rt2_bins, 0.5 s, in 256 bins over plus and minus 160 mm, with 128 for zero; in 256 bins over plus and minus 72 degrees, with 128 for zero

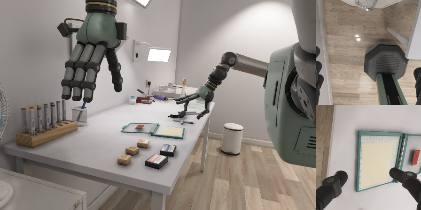R 410 -443 133, 45 15 -88, 83 28 48, 59, tips 0 -39 145, 23 96 135, 0 38 147, -23 101 131. L 500 254 313, 0 0 -100, 0 -100 0, 126, tips 0 76 145, 23 -74 147, 0 -74 147, -23 -74 147. Camera 241 651 376, 30 -93 -19, -94 -32 6

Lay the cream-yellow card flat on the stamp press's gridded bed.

1 128 128 128 128 128 128 134 128 128 128 128 128 128 128 128 128 128 128 128 128 128 128 128 128 128 0 128 128 128 128 128 128 128 128 128 128 128 128
